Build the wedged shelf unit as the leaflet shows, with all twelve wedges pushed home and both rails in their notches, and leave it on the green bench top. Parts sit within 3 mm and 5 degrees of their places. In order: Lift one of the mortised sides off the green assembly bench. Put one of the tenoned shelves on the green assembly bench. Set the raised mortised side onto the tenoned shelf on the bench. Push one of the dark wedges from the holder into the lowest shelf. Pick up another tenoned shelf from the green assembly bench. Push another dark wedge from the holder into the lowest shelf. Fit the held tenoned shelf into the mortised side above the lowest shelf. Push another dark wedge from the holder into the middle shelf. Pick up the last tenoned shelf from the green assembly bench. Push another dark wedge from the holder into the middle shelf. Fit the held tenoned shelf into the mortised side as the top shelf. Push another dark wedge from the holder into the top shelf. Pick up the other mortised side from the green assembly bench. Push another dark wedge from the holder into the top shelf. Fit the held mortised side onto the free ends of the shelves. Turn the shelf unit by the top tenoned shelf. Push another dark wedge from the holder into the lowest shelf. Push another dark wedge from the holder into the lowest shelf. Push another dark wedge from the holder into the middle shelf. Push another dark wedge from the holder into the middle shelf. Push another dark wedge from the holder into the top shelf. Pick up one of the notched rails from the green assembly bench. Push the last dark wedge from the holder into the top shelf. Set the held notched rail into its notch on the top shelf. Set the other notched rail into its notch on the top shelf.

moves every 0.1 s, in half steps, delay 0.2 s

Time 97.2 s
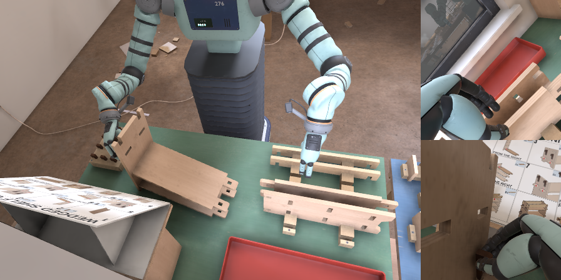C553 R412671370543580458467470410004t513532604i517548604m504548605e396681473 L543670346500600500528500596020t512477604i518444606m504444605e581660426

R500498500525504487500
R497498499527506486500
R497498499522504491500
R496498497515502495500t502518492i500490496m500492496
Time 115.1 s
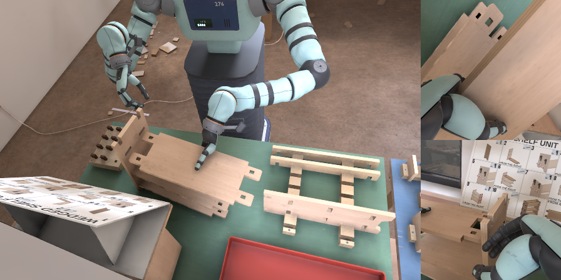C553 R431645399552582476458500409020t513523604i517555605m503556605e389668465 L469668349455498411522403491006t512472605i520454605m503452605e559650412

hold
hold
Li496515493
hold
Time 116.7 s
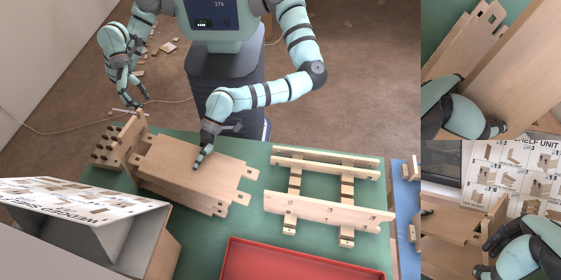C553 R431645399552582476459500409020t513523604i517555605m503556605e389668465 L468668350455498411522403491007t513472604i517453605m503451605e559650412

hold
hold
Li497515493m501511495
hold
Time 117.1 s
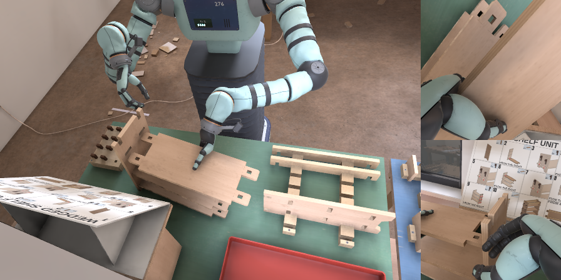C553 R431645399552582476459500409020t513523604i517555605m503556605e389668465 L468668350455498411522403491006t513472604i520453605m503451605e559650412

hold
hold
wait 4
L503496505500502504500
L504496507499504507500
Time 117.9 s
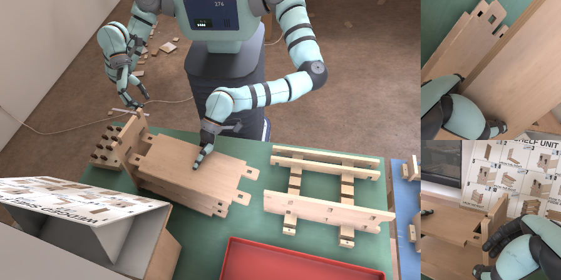C553 R431645399552582476459500409020t513523604i517555605m503556605e389668465 L468668350455498411522403491006t513472604i521454605m503452605e559650412

L504496507499504507500i496516493
L503496505501502506500
L503496505500502504500i498515494
Li502513495
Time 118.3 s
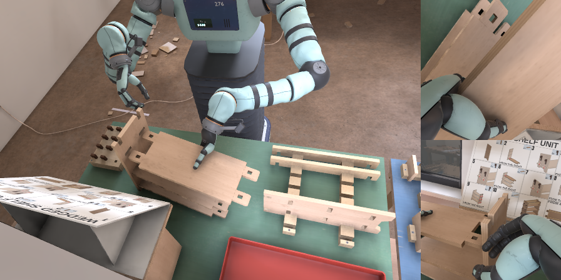C553 R431645399552582476459500409020t513523604i517555605m503556605e389668465 L468668351453496412526404491006t512472604i516453605m503452605e561651413

L502496504501500502500
L501494502501500502500i498516492
hold
hold
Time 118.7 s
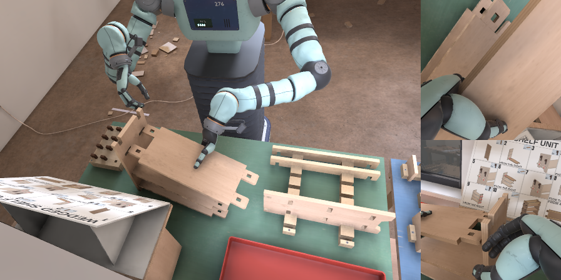C553 R431645399552582476459500409020t513523604i517555605m503556605e389668465 L469668351452495412527404490006t513472604i518453606m503452605e561651413

L502496504495498496500i499514494
L501496502493496490500
L499494503495496491500
L499494503496498493500i502513495
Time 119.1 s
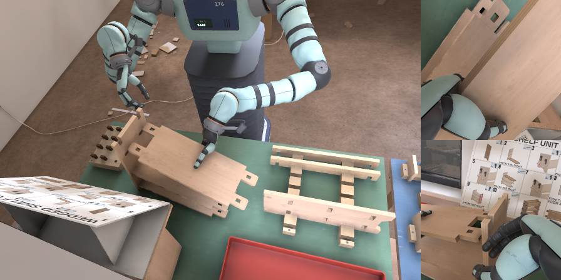C553 R431645399552582476459500409020t513523604i517555605m503556605e389668465 L469668351453494412525404493006t513472604i515453605m503453605e561651413

L500496504496498493500
hold
L501496502t501475489i501515494
hold
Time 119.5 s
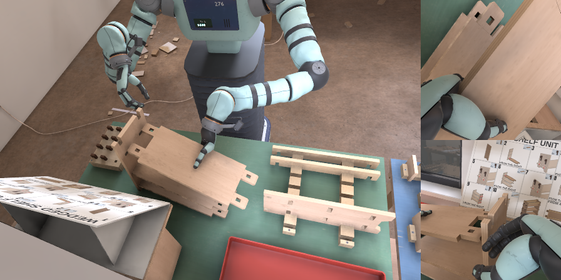C553 R431645399552582476459500409020t513523604i517555605m503556605e389668465 L468668351454495411520402496006t513472604i516452606m503453605e559651412

Li499516493
hold
L502496504499500498500
L500496504497500495500
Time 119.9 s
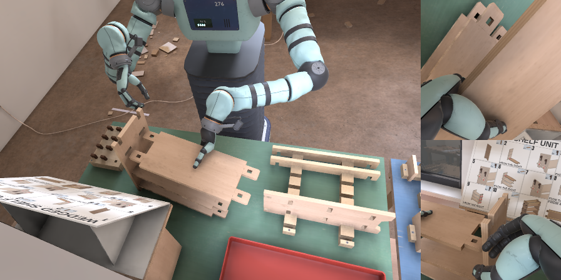C553 R431645399552582476459500409020t513523604i517555605m503556605e389668465 L468668351455495411520402496006t511472604i520454605m503452605e559650412

L496494506495500494500
L496494505t504474489i496516493
L496494505
L495494507
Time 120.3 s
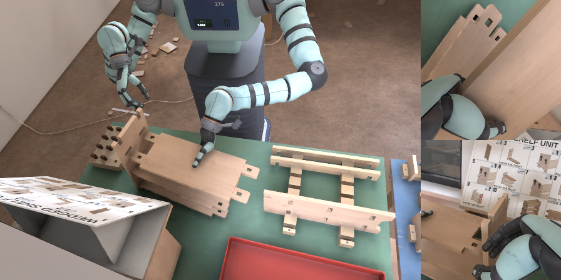C553 R431645399552582476459500409020t513523604i517555605m503556605e389668465 L468668351454494411516401498006t511472604i520454605m503452605e558650412

L495494507i493516491
L492494506
L490494507t507473488i494515492
L492496506i496514493
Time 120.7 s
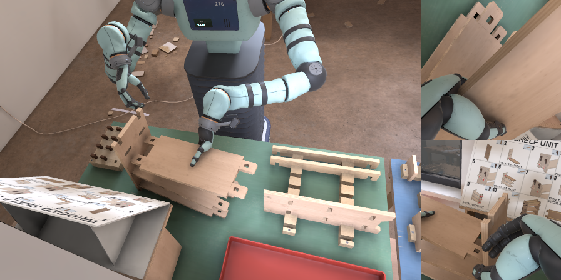C553 R431645399552582476459500409020t513523604i517555605m503556605e389668465 L467667352454494411516401498006t510472604i521456605m503452605e557650412

L496496505i498513493
hold
Li493515492
hold
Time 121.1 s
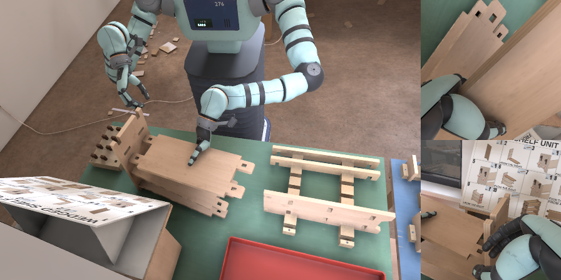C553 R431645399552582476459500409020t513523604i517555605m503556605e389668465 L465667352454494411516401498006t511473605i524456604m503452605e556651412

hold
L511494499t508473488i498513494
L520494494
L520494494
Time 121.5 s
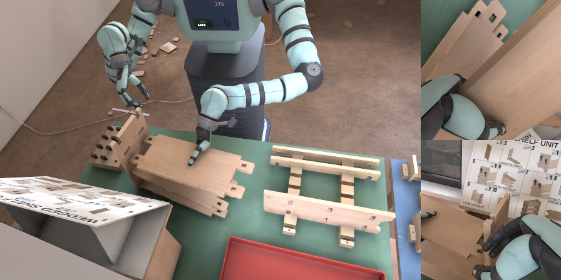C553 R431645399552582476459500409020t513523604i517555605m503556605e389668465 L466667352454494411516401498006t510472604i518455605m503452605e557650412

L513494498i495516492
hold
hold
Lt507473488i498514494
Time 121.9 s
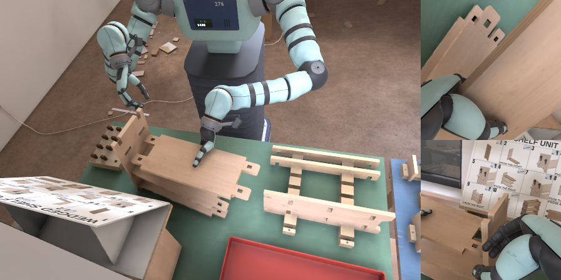C553 R431644399552582476458500409020t513523604i517555605m503556605e389668465 L469667351454494411516401498006t512472605i520455605m503452605e559650412

hold
hold
Lt504474488i501514494
L501496502
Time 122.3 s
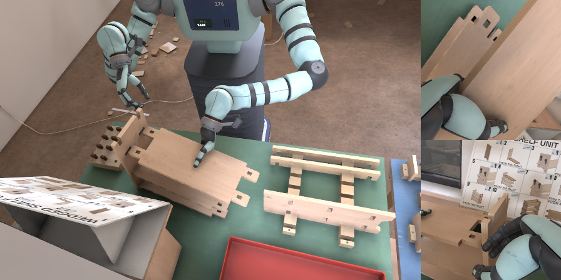C553 R431645399552582476459500409020t513523604i517555605m503556605e389668465 L469667351454494411516401498006t515472605i515453605m503454605e559650412

hold
Lt499475488i499517492m501507496
hold
hold
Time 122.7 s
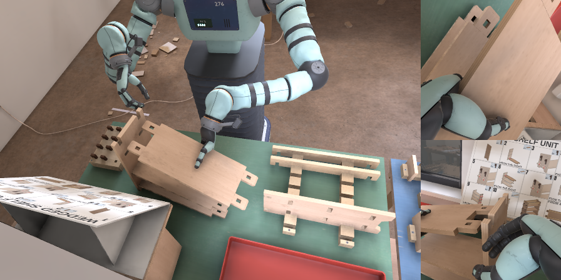C553 R431645399552582476459500409020t513523604i517555605m503556605e389668465 L469667351454494411516401498005t517471604i518452606m503455604e559650412

hold
hold
Lt499475488i500516493m501507496
hold
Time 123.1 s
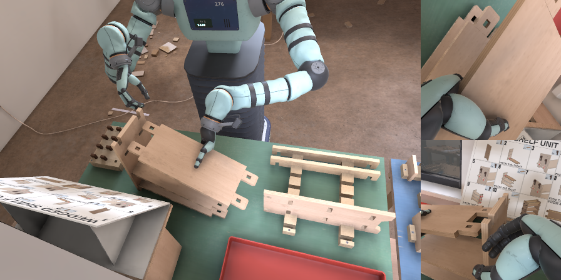C553 R431645399552582476459500409020t513523604i517555605m503556605e389668465 L469667351454494411516401498005t516471604i516452605m503454604e559650412

hold
hold
Lt499475489m500507497
hold
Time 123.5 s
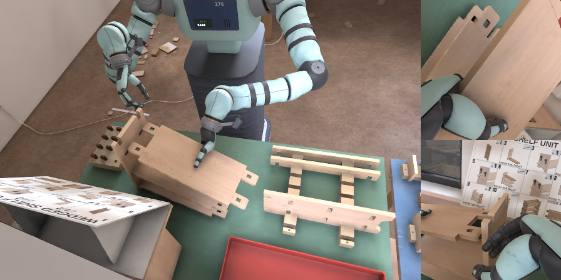C553 R431645399552582476459500409020t513523604i517555605m503556605e389668465 L469667351454494411516401498006t514471604i515452605m504453605e559650412

hold
hold
hold
Li501515494m500510496
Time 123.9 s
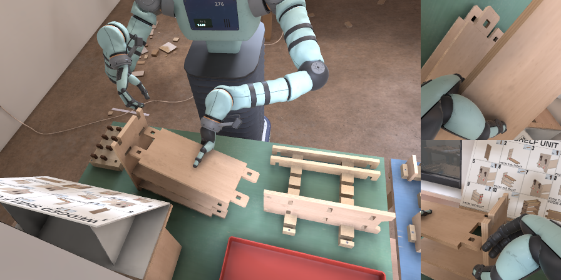C553 R431645399552582476459500409020t513523604i517555605m503556605e389668465 L469667351454494411516401498006t512471604i515453605m504452605e559650412

hold
hold
hold
hold
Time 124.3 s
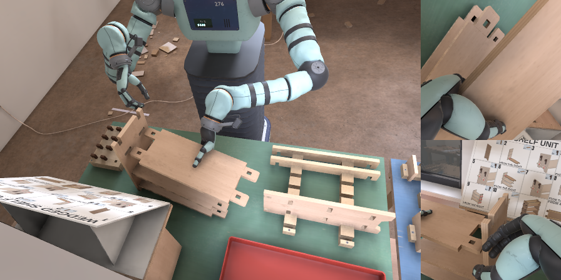C553 R431645399552582476459500409020t513523604i517555605m503556605e389668465 L469667351454494411516401498006t511471604i515453605m503452605e559650412

hold
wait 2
L501498502504498503500m501510495
L501498502505498506500
L501498502505498506500
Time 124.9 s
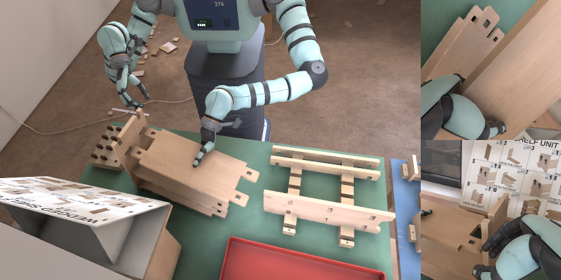C553 R431645399552582476459500409020t513523604i517555605m503556605e389668465 L469667351455495411517401497006t511471604i515453605m503452605e559650412

L501500502505496504500
L501500502503498505500
L501498502502498504500
L501496502
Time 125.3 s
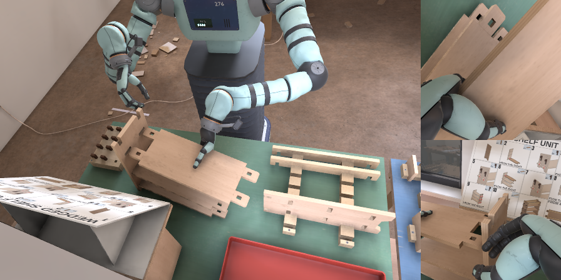C553 R431645399552582476459500409020t513523604i517555605m503556605e389668465 L469668351457496410521402494006t511471604i515453605m503452605e559651412

hold
hold
L497494504
L492494506499500498500
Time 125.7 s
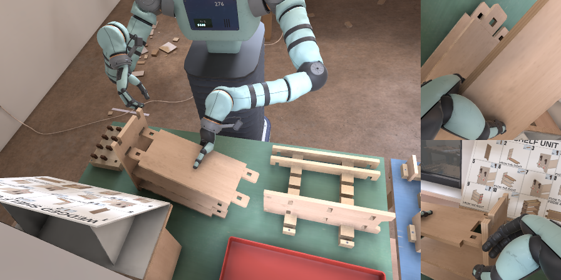C553 R431645399552582476459500409020t513523604i517555605m503556605e389668465 L469668351457496410522403494006t511471604i515453605m503452605e559651412

L490494507
L492494506
L493494508
L493494508
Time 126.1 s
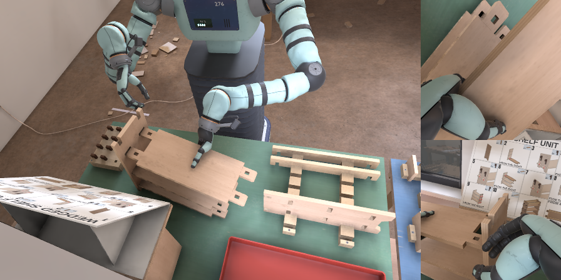C553 R431645399552582476459500409020t513523604i517555605m503556605e389668465 L467668351457496410521402494006t511471604i515453605m503452605e557651412

L494494505
L496494505
hold
hold
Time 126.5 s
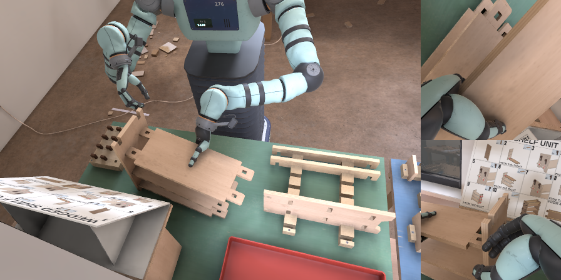C553 R431645399552582476459500409020t513523604i517555605m503556605e389668465 L465667352457496410521402494006t511471604i515453605m503452605e555651412

hold
L491494509
L480492513
L476490514
L476490514
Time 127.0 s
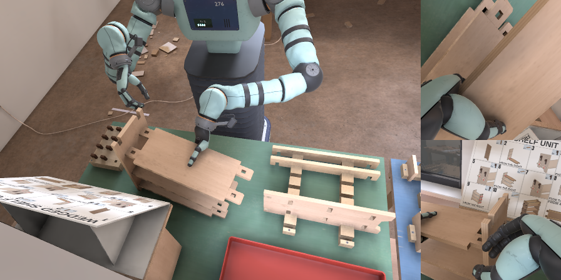C553 R431645399552582476459500409020t513523604i517555605m503556605e389668465 L464667353457496410521402494006t511471604i515453605m503452605e553651412

L476490514
L478492514
L483496511502500504500
L492500506503500505500
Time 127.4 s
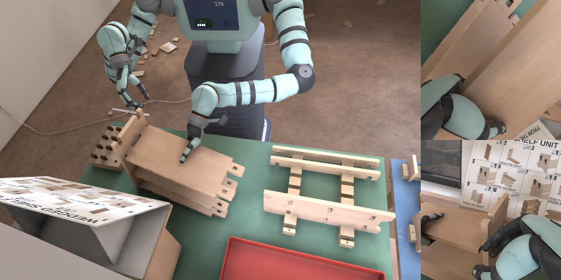C553 R431645399552582476458500409020t513523604i517555605m503556605e389668465 L458666355457496410521402494006t511471604i515453605m503452605e548651411

L496502506503500505500
L498500505
L498498505501500502500
hold
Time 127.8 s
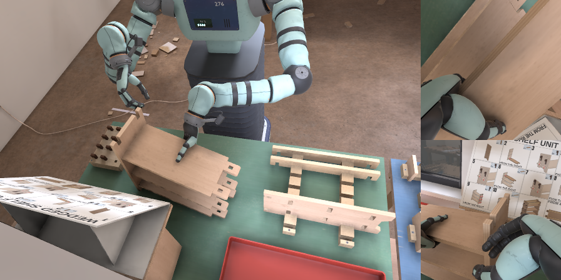C553 R431645399552582476459500409020t513523604i517555605m503556605e389668465 L456667356458496409524403493006t511472604i515453605m503452605e548652412

hold
R478498500495506503500 Lt501480492i502512495m500507496
R450504494488512508500 Lt500493498i501504499m500503499
R426516491482516514500 Lt500501500i499500500m500499500
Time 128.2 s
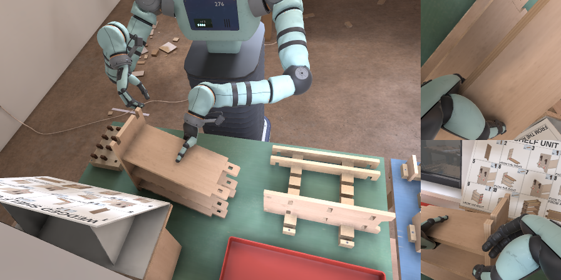C553 R430645399551582476458499409020t513523604i517555605m503556605e389669466 L456667356458496409524403493006t511472604i515453605m503452605e548652412

R408530491479518515500 L499496503t500501500i499499500
R405550494476516514500 Lt500501500i499498500m500498500
R407568498477512512500 L503496505t500502500i499498500m500498500
R415582505483506506500 L513496525t500505499i499494499m500495499
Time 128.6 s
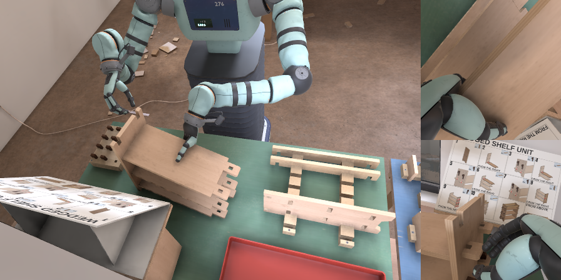C553 R413650396541582459449483416020t513523604i517555605m503556605e389679478 L456667357458496410524403493010t512474605i515451606m503450606e548652412

R425592511488498499500e510542589 L524496546t501507500i501490499m500491499
R429596514495488494500e502526580 L534498566t501505500i502491499e532526515
R430596517501482488500e487506563 L539498577t501500500i502499500m500499500
R424592518509476482500e469488540 L538498575505496506500i502503500
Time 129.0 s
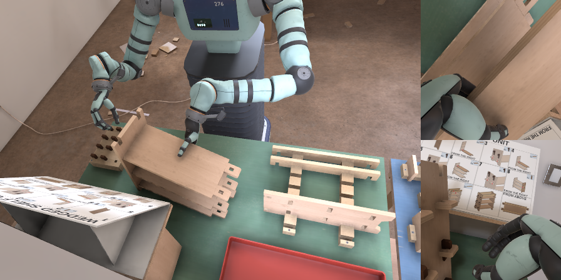C553 R394669396539578450449474418020t513523604i517555605m503556605e390687497 L459667364458496410524403493023t512479604i515443605m503443605e553655414

R419588517514474479500e462474513 L534498563512488514500t500498500
R420576514519474479500e462466488 L533500539521480523500
R425562511519476479500 L535502516527476531500t500499500
R445542508513484486500 L545502500530472536500
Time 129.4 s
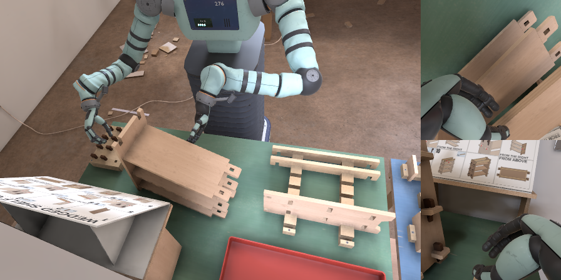C553 R378690400557574465462487409020t513523604i517555605m503556605e382683502 L466667378463499407532406488021t512478604i518444605m503444605e558662418

R469522505508490494500 L556500492529470539500
R487508505505496497500 L567502486526470538500
R495500503 L573502481524472539500
R501498502502500499500 L579500474525472541500
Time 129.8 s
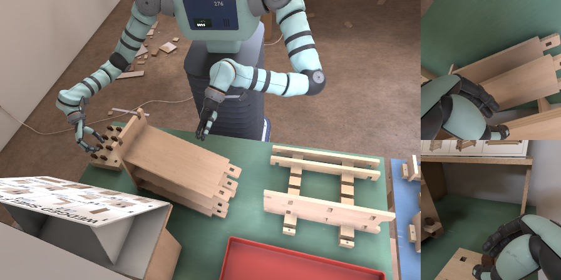C553 R367698401568570479472498404020t513523604i517555605m503556605e379678496 L477668378482512402560423479021t513477604i518444605m503444605e567667424

R503498501 L582500467524472539500e558514538
L584500462523472540500
L585500459523472540500
L584498457523470540500
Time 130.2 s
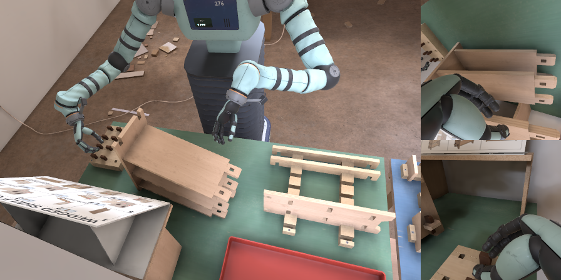C553 R367699401569570480472500404020t513523604i517555605m503556605e378678496 L495670371496528404584449482020t513477604i518444605m503444605e580670432

L580496455524468537500
L572492452526466529500e513496509
L567492450530462523500
L560490451530460523500
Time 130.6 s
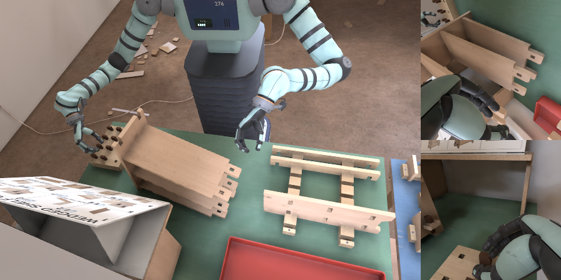C553 R367699401568570480472500404020t513523604i517555605m503556605e378678496 L513670362507546411598478497020t513477604i518444605m503444605e588669437

L554488452530460523500
L548486453530460523500
L542486454530460523500
L534484456528460524500
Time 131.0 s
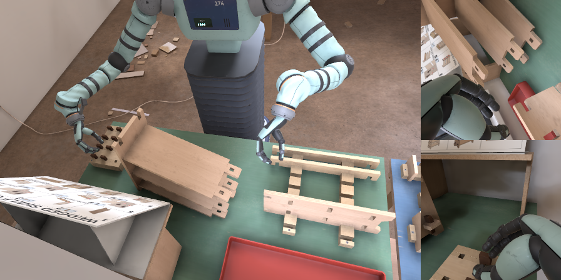C553 R367699401568570480472500404020t513523604i517555605m503556605e378678496 L527669351521567429597494523020t513477604i518444605m503444605e586665433

L527484460525460523500
L522486464525458523500
L517486467525458523500
L511488472523458524500
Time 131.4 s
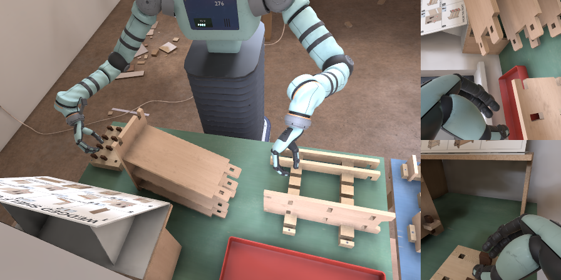C553 R367699401568570480472500404020t513523604i517555605m503556605e378678496 L534667342525584453586504551020t513477604i518444605m503444605e582660426

L507492478523456524500
L505494484523456522500
L505498488521456523500
L505502493519456524500e473498487
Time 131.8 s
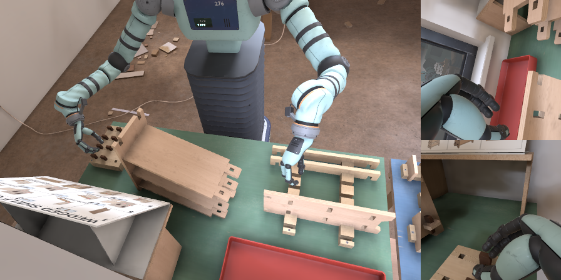C553 R367699401568570480472500404020t513523604i517555605m503556605e378678496 L536666337519596478563505577020t513477604i518444605m503444605e576655420

L505502497517460525500
L505504502513468520500
L505504504509478513500
L504500503506488508500
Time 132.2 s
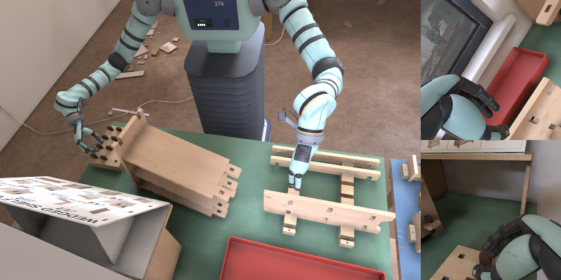C553 R367699401568570480472500404020t513523604i517555605m503556605e378678496 L536667335505600496536502593020t513477604i518444605m503444605e572655418

hold
L501498502
hold
hold
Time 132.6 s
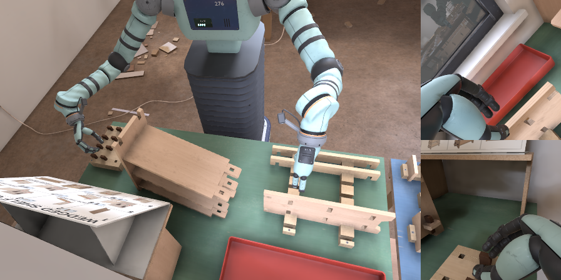C553 R367699401568570480472500404020t513523604i517555605m503556605e378678496 L537668336500600500528500596020t513477604i518444605m503444605e572655418

hold
R503504483
R502512465
R502520465501498502500
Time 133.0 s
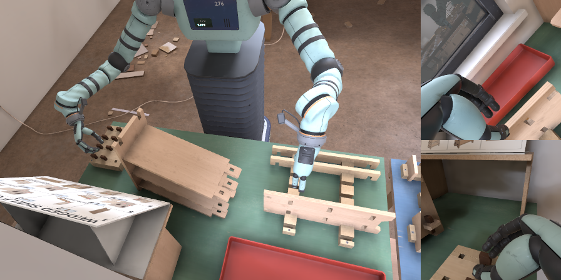C553 R367700400568570480472500404020t513523604i517555605m503556605e379677494 L537668336500600500528500596020t513477604i518444605m503444605e572655418

R503526476t500501500i500499500m500498500
R502528490t500503500i500496500m500496500 L502496504
R502526499m500496500
R502514504t500503500i500496500m500495500 L502496504498498501500
